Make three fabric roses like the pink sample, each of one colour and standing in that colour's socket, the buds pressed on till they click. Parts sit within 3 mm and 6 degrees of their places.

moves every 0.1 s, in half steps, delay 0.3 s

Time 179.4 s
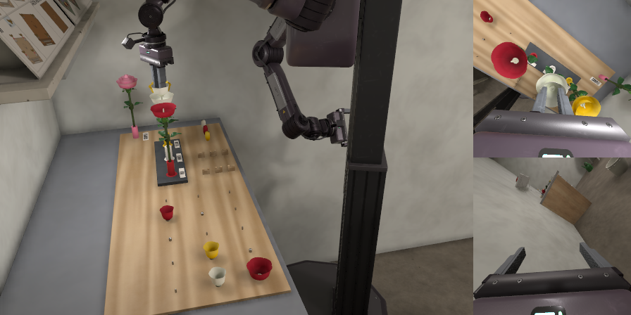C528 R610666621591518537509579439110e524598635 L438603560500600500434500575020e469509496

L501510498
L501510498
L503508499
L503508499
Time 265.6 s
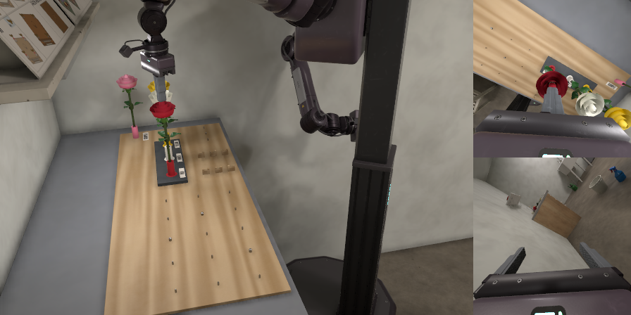C528 R631667617597518518497579439110e550598649 L443602534500600501441499581000e480514473

L504516495
L503510497
L504504500
L504500500500500500540
L504490500
L506478502
L509468515500508500500e498478514
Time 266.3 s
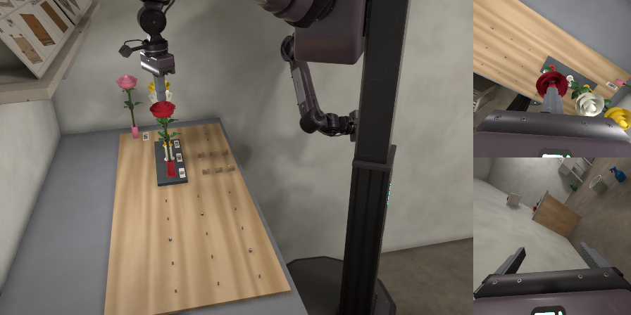C528 R630666617597518518497579439110e550598649 L443602534500600500441500581000e480514473

L512466533500518500500
L517464557500526500500
L521464574500530500500
L522466581500534500500
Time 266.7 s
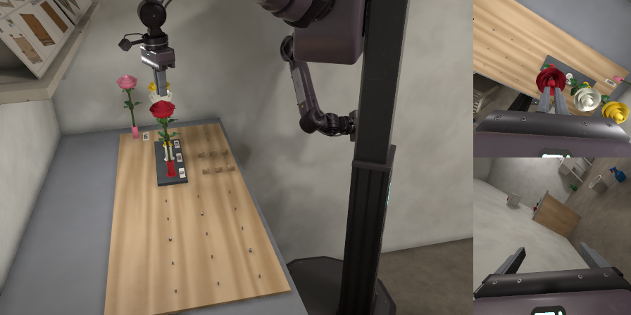C528 R631666617597518518497579439110e551598649 L444596538500600500447500585024e480510475

L524468582500534500500
L524472571500528500500e492464564
L518478555500522500500e503460554
L510486533500514500500e505472535
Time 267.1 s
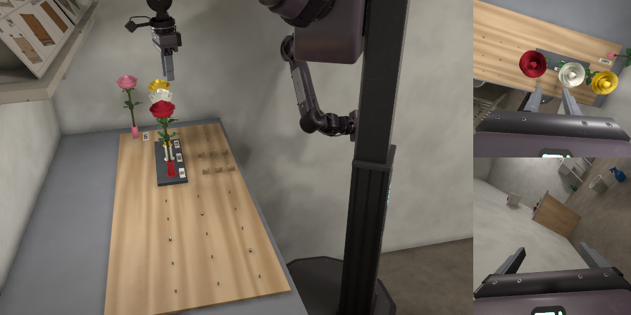C528 R630666617597518518497579439110e550598649 L449588557500600500472500596040e475504488

L506494511
hold
hold
hold
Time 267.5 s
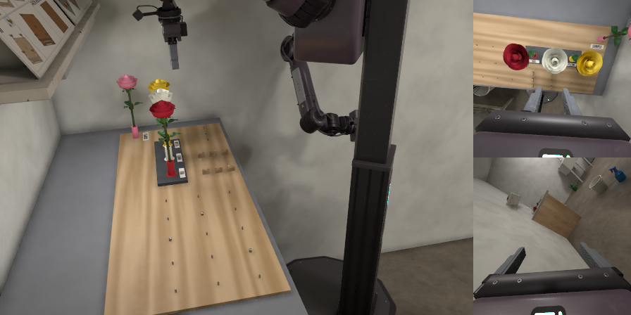C528 R631666618597518518497579439110e550598649 L450586563500600500480500598040e476498495

hold
hold
L503498499
hold
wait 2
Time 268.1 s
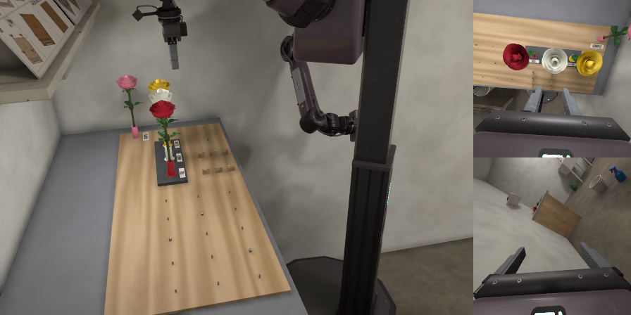C528 R631666617597518518497579439110e550598649 L450586563500600500480500598040e476498495

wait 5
L495498507500488500460
L485500515500478500500
L475508522500472500500
L470516529499468502500
L467518532501466503500
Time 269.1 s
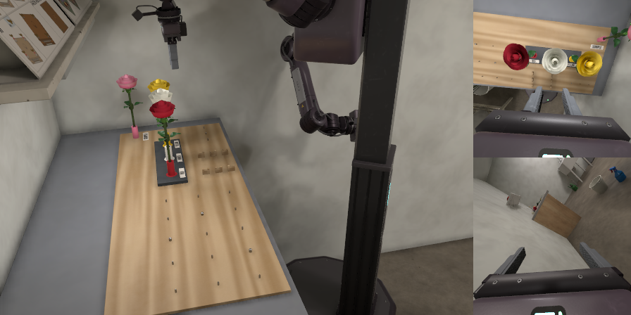C528 R631666617597518518497579439110e550598649 L448586564501600500472500596040e475498497

L468520530502466501500
L468522530500468500500
L465524531500468500500
L465526531500466500500
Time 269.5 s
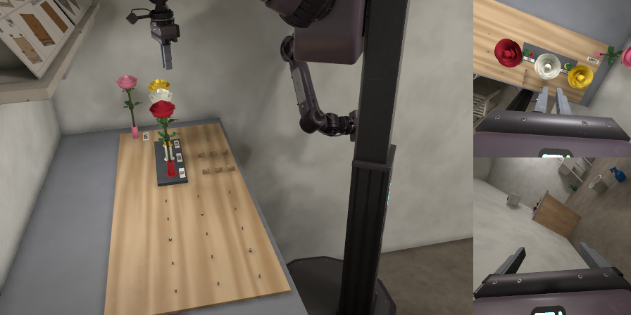C528 R631666618597518518497579439110e550598649 L442590570500600500452500587001e472502505

L465526531499468502500
L470522529501472503500
L477518523502476501500e495514537
L487510510500486500500
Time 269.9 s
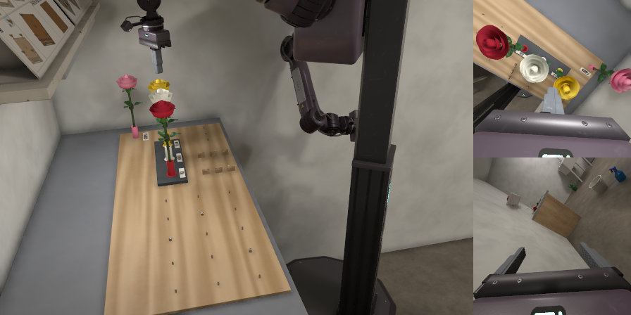C528 R631666617597518518497579439110e551598649 L432596577500600500429501571000e468507515

L497502501
L503498499
hold
hold
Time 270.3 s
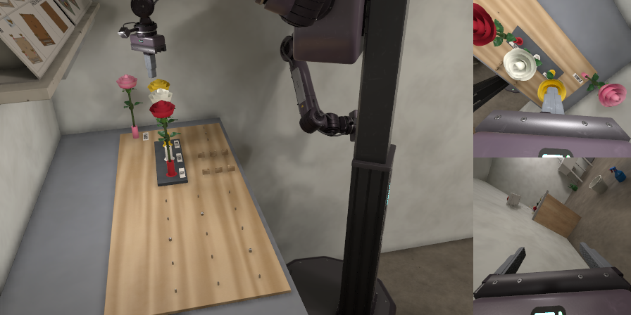C528 R631666618597518518497579439110e551598649 L429599581501600500421501562000e468509520

hold
L503506499
L503516499
L503520497
L503518499
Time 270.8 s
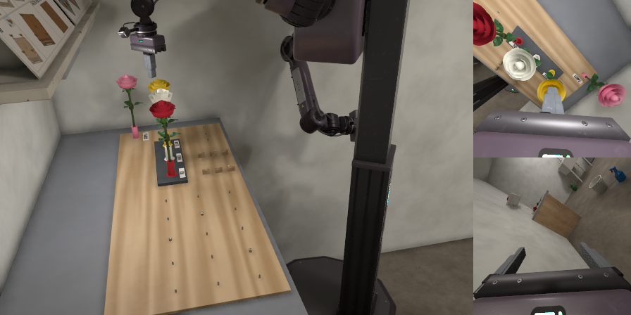C528 R631666617597518518497579439110e551598649 L429599581500600500422500562000e468509520

L504510502
L507502503
L507498505
L507498505
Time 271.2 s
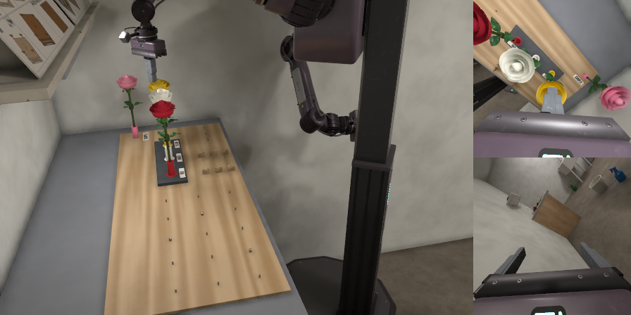C528 R631666617597518518497579439110e551598649 L429603581500600500422501562000e467511520

L507498503
L507498503
hold
L504498502
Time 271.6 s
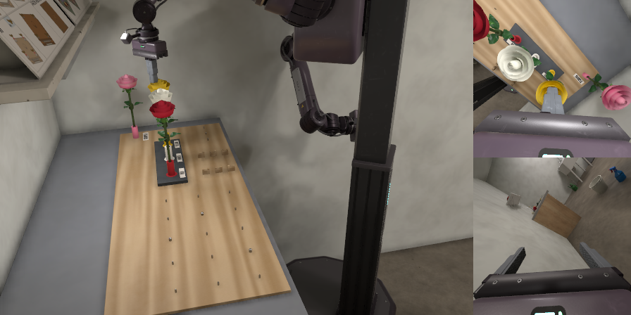C528 R631666617597518518497579439110e551598649 L430603582500600500422500562000e467511521

hold
hold
hold
L502490496
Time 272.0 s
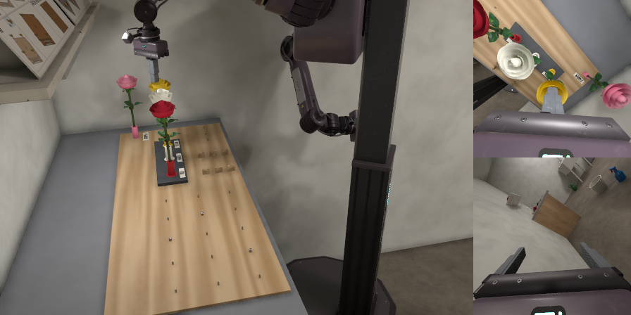C528 R631666617597518518497579439110e551598649 L430603583500600500422500562000e467511521

L499480493
L499470493502510501500
L502468494500524500500
L504470495500532500500
L502472494500536500500
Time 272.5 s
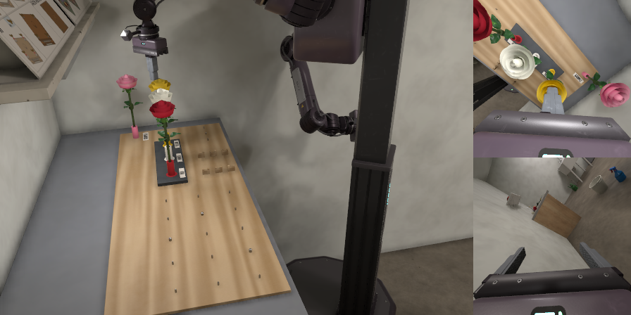C528 R631666617597518518497579439110e551598649 L430600582500600500424500564000e468509520

L504476491500536500500
L505478487500538500500
L504480484500538500500
L506482481500538500500
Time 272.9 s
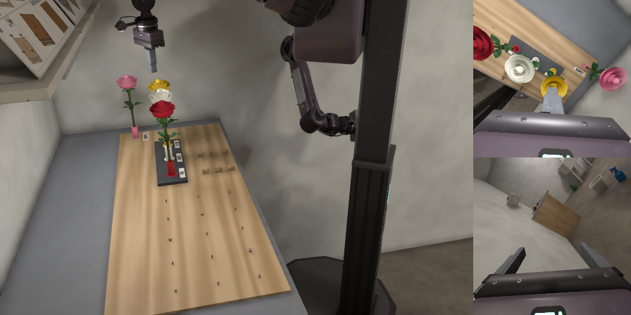C528 R631666617597518518497579439110e551598649 L430594581500600500443500582000e469505519

L507484479499538502500e511478489
L508486477500538500500
L508488477500538500500
L508492477500536500500
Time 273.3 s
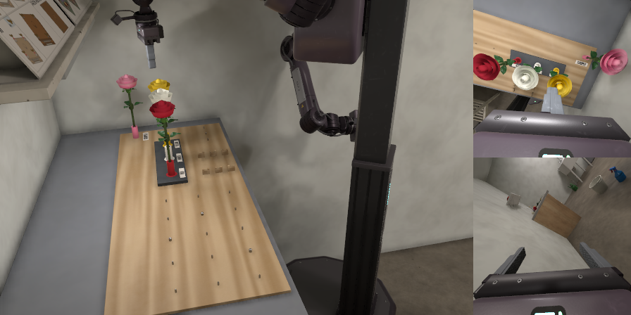C528 R631666617597518518497579439110e551598649 L431590576500600500473500596000e471500516

L507498479500536500500
L504502480500538500500
L505506483500538500500e495510487
L506508485500538500500
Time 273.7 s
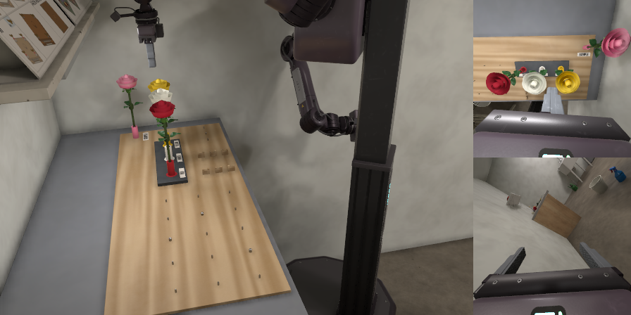C528 R631666617597518518497579439110e551598649 L432589572500600500501500600000e473498512

L507512483500538500500
L506514485500538500500e492516488
L504518486500536500500
L503520488500536500500
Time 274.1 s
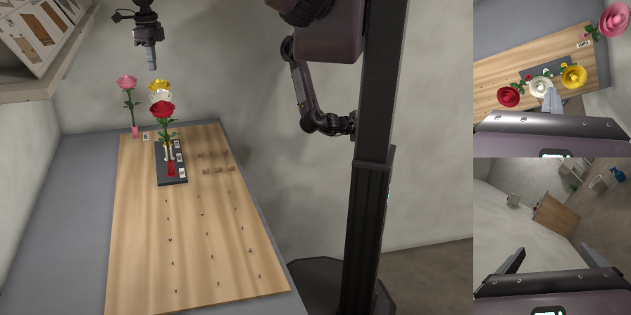C528 R631666617597518518497579439110e551598649 L432591569500600500527500596000e473498508

L505520489500538500500
L507520490500538500500e491520490
L505520489500534500500
L504518491500526500500
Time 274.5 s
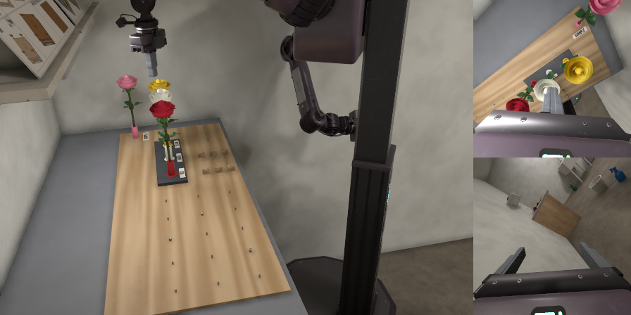C528 R631666617597518518497579439110e551598649 L433595566500600500553500585000e472501506

L504510495500514500500
hold
hold
L502506501
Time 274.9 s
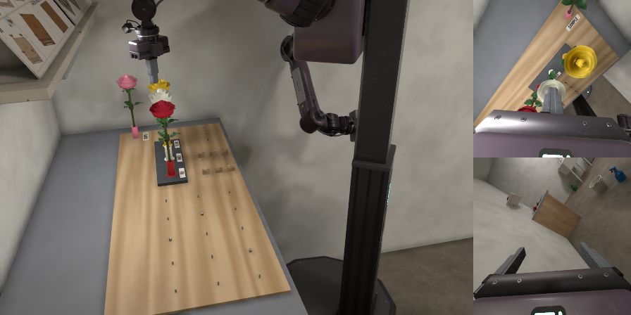C528 R631666617597518518497579439110e551598649 L433599564501600500569500572000e471504504

L502514501e491520501
L502518501e490524498
L503516499e492520499
L503510497
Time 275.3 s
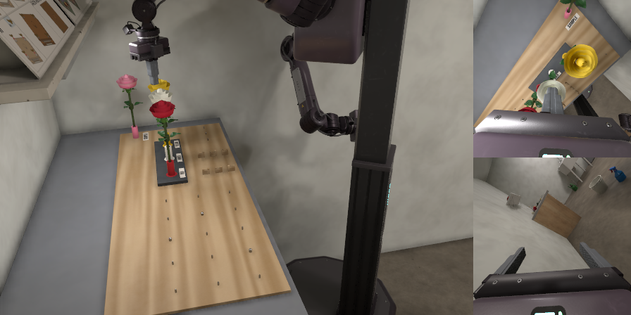C528 R631666617597518518497579439110e551598649 L433601565501600500569500572000e470505504

L507502494
L509498495
L509498495
L509498495
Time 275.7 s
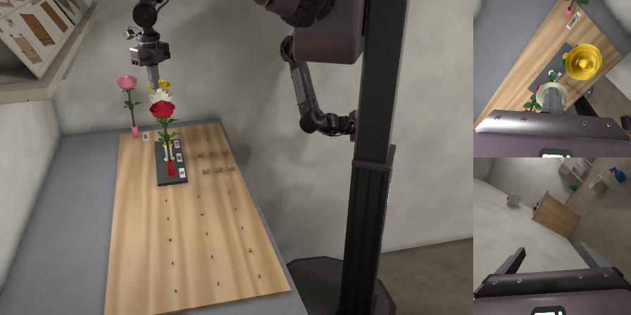C528 R630666617597518518497579439110e551598649 L433603564501600500569500572000e469508503

L507498494
hold
hold
L504500500
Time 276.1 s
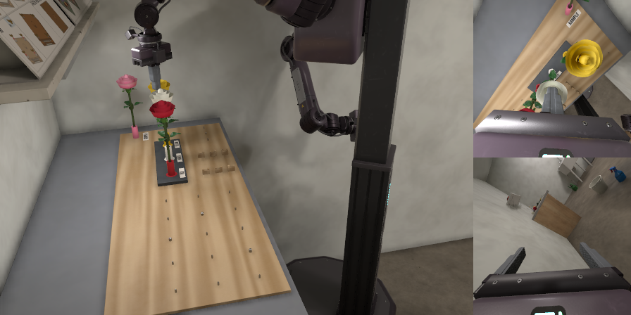C528 R631666617597518518497579439110e551598649 L435603563501600500569500572000e469508502

hold
hold
L503498499
L503496499
L499490502
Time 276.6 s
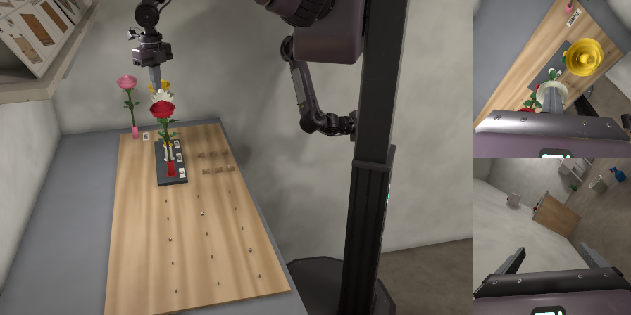C528 R631666617597518518497579439110e551598649 L435603563501600500569500572000e469508502

L498482504501500503540
L501476503499494502500
L506474501500486500500
L513474501500478500500
L518478499500468500500
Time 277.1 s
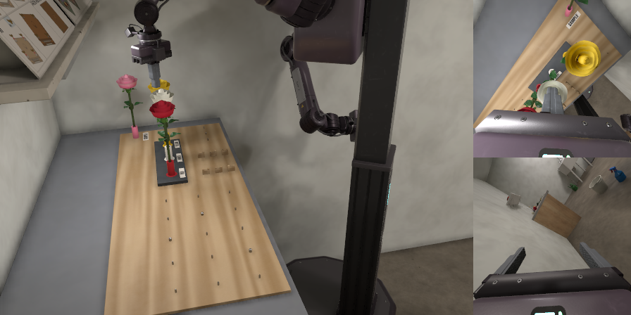C528 R631666617597518518497579439110e551598649 L434600563500600500567500574000e470507502

L519480497500464500500
L520482498500464500500
L522482499500466500500
L524482499500466500500
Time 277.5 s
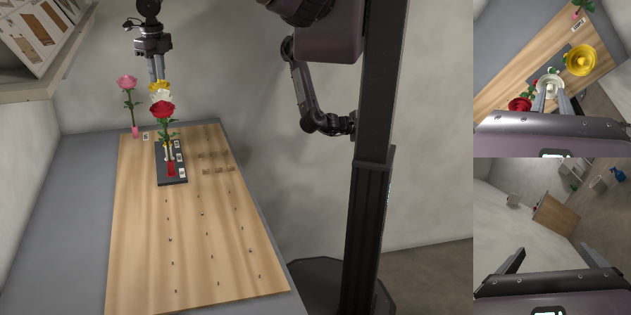C528 R631666617597518518497579439110e551598649 L438595563500600500547500588040e471506499

L525482498500464500500e508486497
L525482498500464500500e512476498
L527482498500466500500e508484497
L527484498500466500500e504494495
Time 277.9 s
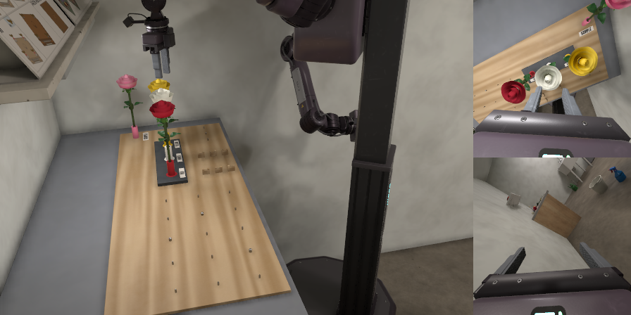C528 R631666617597518518497579439110e551598649 L442592563500600500524500597040e472505497

L522484499500466500500e507490499
L522484499501466498500e511482500
L522486499501470498500e507488499
L520488498500476500500e503496499
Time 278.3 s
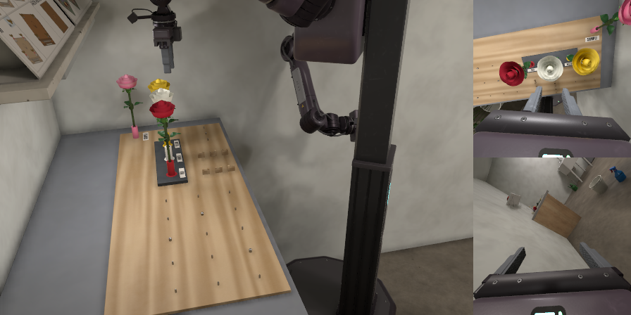C528 R631666617597518518497579439110e551598649 L447588563499600500498500600040e474501495

L512494498500486500500
hold
hold
L503498499
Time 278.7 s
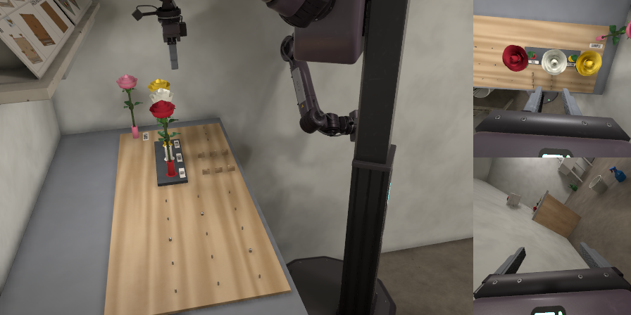C528 R631666617597518518497579439110e551598649 L450586563500600501480499598040e475500494

hold
hold
hold
hold
hold
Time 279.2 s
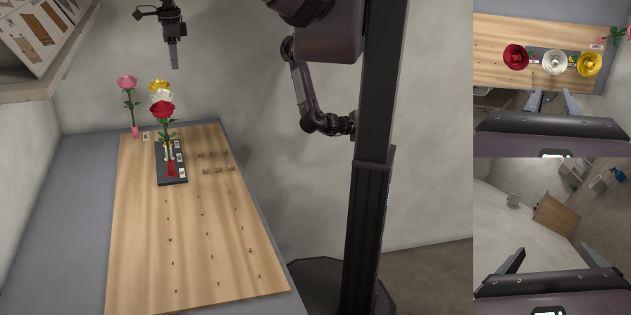C528 R631666617597518518497579439110e551598649 L450586562500600500480500598040e475500494

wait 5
L494500508500490500460
L484500517500478500500
L475506522500470500500
L471514527500468500500
L468520530499468502500
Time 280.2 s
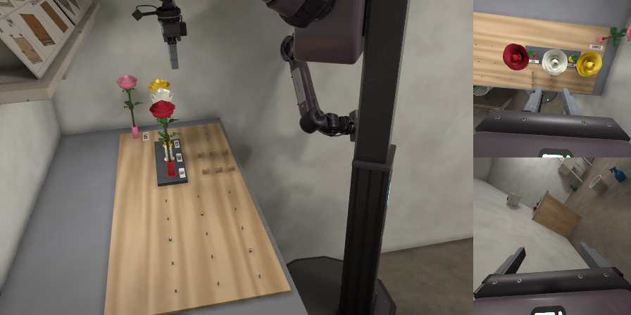C528 R631666617597518518497579439110e551598649 L449586564500600500475500597040e474500496

L467522532499468502500
L467522532500468500500
L467524532500468500500
L464524533501466503500
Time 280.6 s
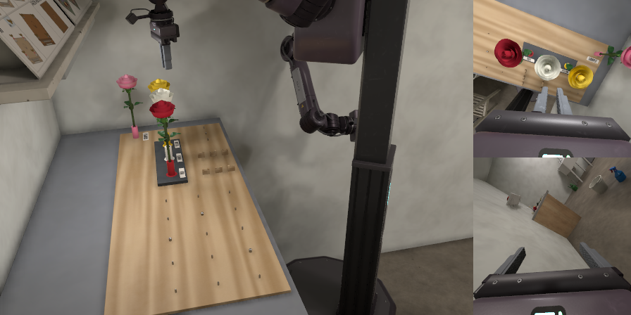C528 R631666617597518518497579439110e551598649 L441590571500600500449500586000e471503505

L465524531501468503500
L469522526500472500500
L475518522500478500500
L488510512502486501500
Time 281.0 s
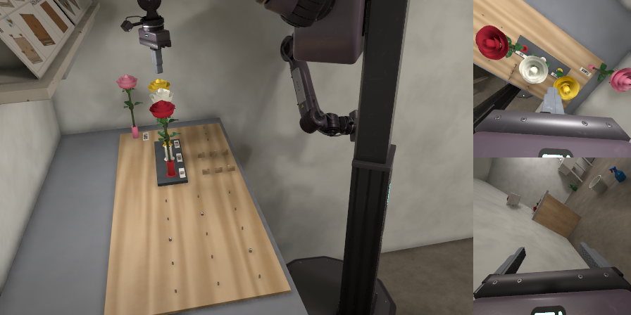C528 R631666617597518518497579439110e551598649 L432596578500600500429500571000e468508514

hold
hold
hold
hold
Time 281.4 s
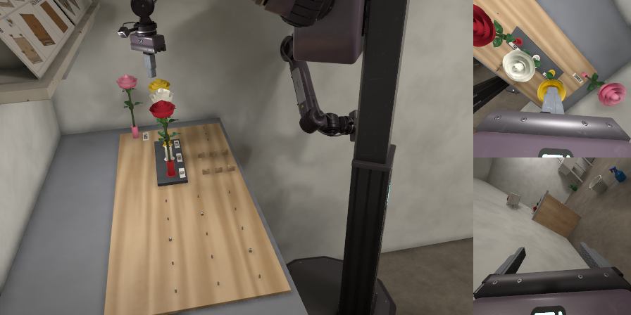C528 R631666618597518518497579439110e551598649 L429599581500600500422500562000e467511519

hold
L502508501e502498512
L503516499e499504513
L503518499
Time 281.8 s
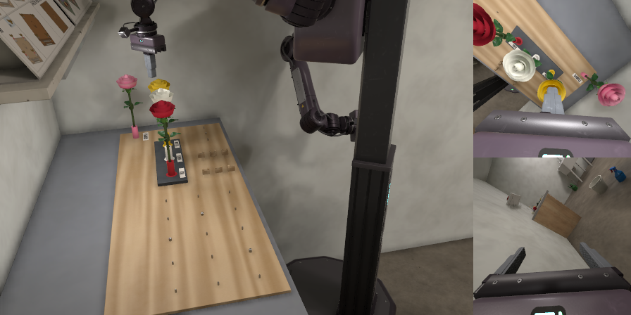C528 R631666617597518518497579439110e551598649 L429599581500600501422500563000e467511519

L503518499
L504510500
L507502503
L508498506
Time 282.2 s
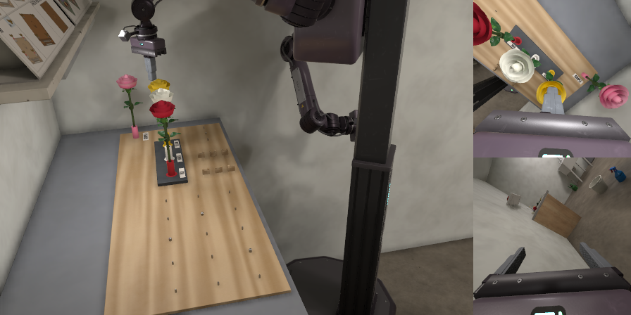C528 R631666617597518518497579439110e551598649 L429603581500600501422500563000e467512519

L508498506
L507498505
L507498503
L506500502
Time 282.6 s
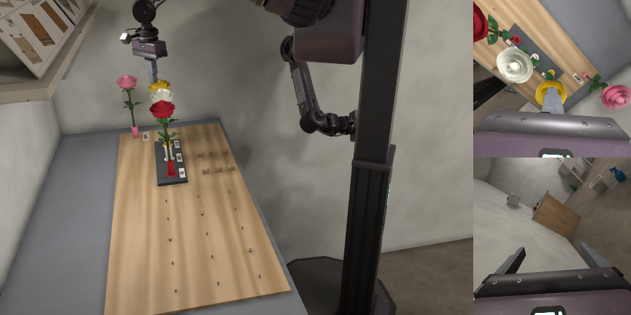C528 R631666617597518518497579439110e551598649 L429603582500600501422500563000e467512520

hold
L503498499
hold
hold
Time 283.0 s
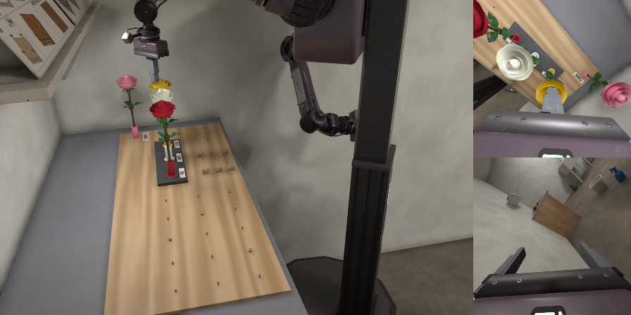C528 R631666617597518518497579439110e551598649 L430603583500600501422500563000e467512520

hold
L502490496
L501480494
L501476492500492500500
L505476487500482500500
L511482479500472500500
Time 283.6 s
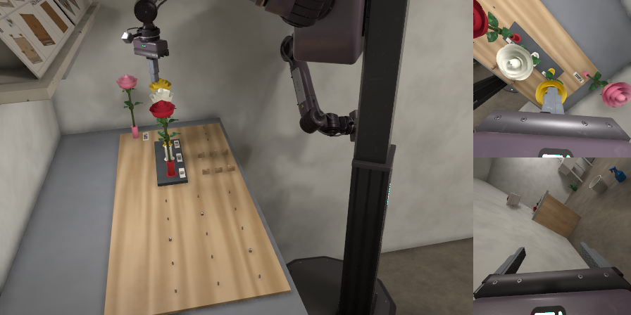C528 R631666617597518518497579439110e551598649 L430602582500600501422500563000e467511520

L516490472500466500500e503490477
L520498467500464500500e505486474
L522500464500462500500e503494468
L523502462498462499500
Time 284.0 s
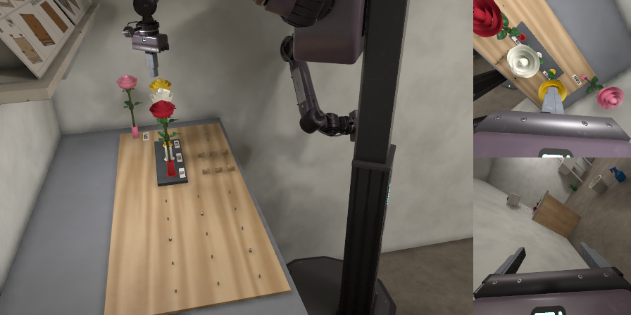C528 R631666617597518518497579439110e551598649 L432598578500600500411500546000e467509515

L522502464500462500500
L520502467500466500500
L519504471500472500500
L512502483500484500500
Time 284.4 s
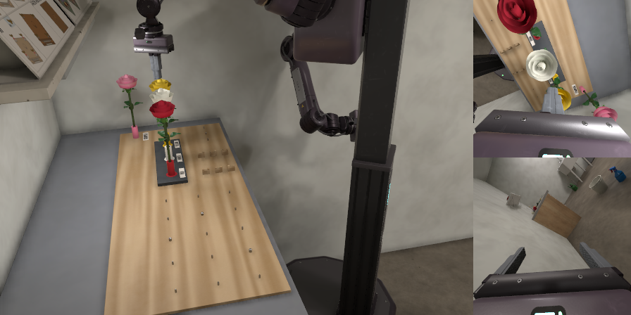C528 R631666617597518518497579439110e551598649 L436598572500600500403500522000e468509506

hold
hold
hold
L503506499
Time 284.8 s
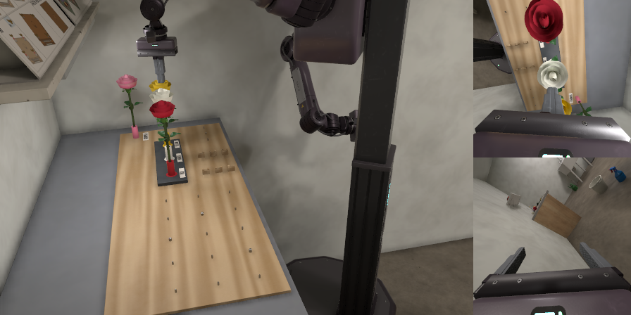C528 R631666617597518518497579439110e551598649 L438599567500600500400500505000e468510501

L503514499
L503518499
L503518499
L502510496
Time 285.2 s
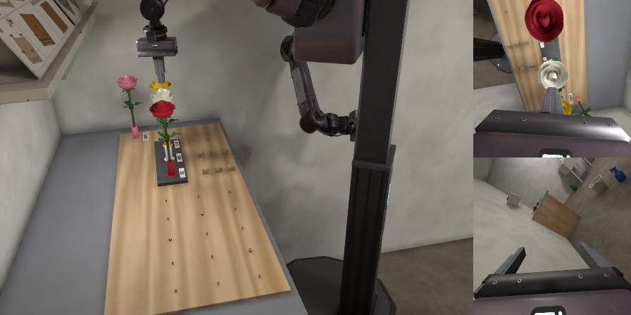C528 R631666617597518518497579439110e551598649 L438601567500600500400500505000e468511501

L502502494
L503498493
L503498493
L503498493
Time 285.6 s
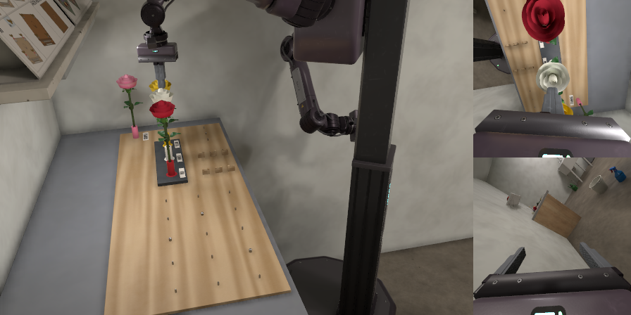C528 R631666617597518518497579439110e551598649 L438603566500600500400500505000e468513501

L502498494
L502498496
hold
hold
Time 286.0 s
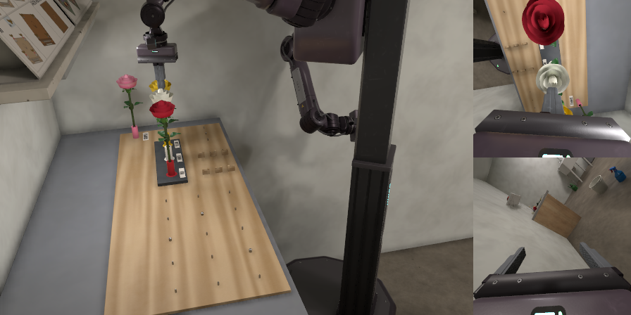C528 R631666617597518518497579439110e551598649 L438603565500600500400500505000e468513500

hold
hold
hold
hold
